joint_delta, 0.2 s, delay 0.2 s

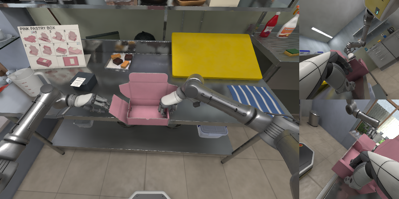R joints 40 42 -48 110 79 -68 -36, 549 -93 879, 2 -1 -100, -8 100 -1, 3, tips 17 39 134, 26 59 134, 8 58 133, -11 47 59. L joints 18 44 -10 89 125 -78 -78, 549 237 916, 3 -70 -71, -3 71 -70, 30, tips 15 -27 134, 25 -73 135, 7 -74 136, -11 -43 72. Torso joints 780. Base. Head 0 49. Camera 132 2 1476, 66 0 -75, 0 -100 0

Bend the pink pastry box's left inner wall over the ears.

R499497499490510499495497t506534484i497487494m498490494r500500502 L540508444573455543575501t500500500i500500500m500500500r500500500 B500500500 E501500
